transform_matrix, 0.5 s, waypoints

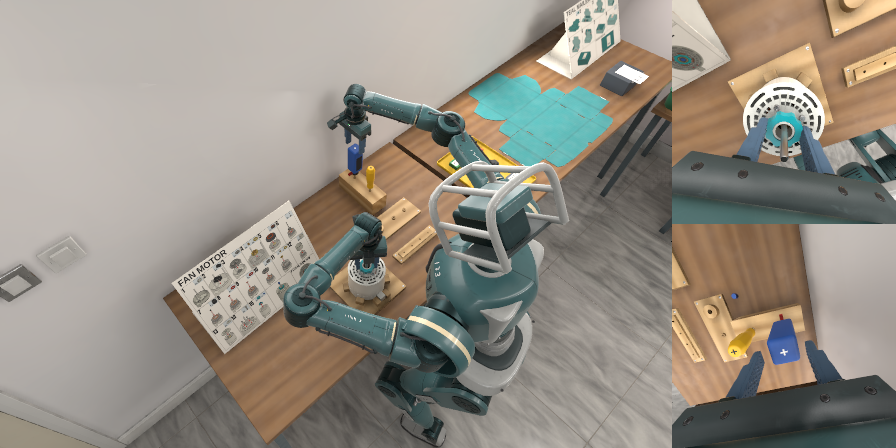R 605 -318 1021, 1 1 -100, 96 -27 0, 58. L 348 15 923, 0 0 -100, -78 -63 0, 44. Base. Camera -11 625 2147, 35 -46 -82, -83 -56 -4
right matrix: 0.269 0.963 0.007 0.605 0.963 -0.269 0.006 -0.318 0.007 0.005 -1.000 1.021; gripper: 0.058
left matrix: 0.629 -0.777 -0.001 0.348 -0.777 -0.629 0.004 0.015 -0.004 -0.002 -1.000 0.923; gripper: 0.044
base: 0.000 0.000 0.000

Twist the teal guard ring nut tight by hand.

right matrix: 0.269 0.963 0.007 0.605 0.963 -0.269 0.006 -0.318 0.008 0.005 -1.000 1.021
left matrix: 0.630 -0.777 -0.005 0.348 -0.777 -0.630 0.002 0.015 -0.005 0.003 -1.000 0.923; gripper: 0.057
